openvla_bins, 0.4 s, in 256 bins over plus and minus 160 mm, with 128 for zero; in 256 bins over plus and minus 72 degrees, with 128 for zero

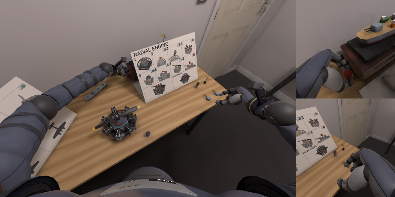R 331 -2 558, -51 17 85, 58 -66 48, 21, tips 15 22 124, 15 72 125, 7 43 74, -10 40 66, -21 39 60. L -139 -158 824, 47 39 79, 29 78 -56, 21, tips 15 -27 124, 24 -63 125, 7 -64 125, -10 -40 59, -21 -40 53. Base. Head 0 54. Camera 625, 0 -58 -81

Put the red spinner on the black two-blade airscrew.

128 128 128 128 128 128 56 128 128 128 128 128 128 128 128 128 128 128 128 128 128 128 118 132 119 128 128 128 16 129 127 127 128 128 128 128 128 128 127 127 127 128 128 127 128 128 128 128 128
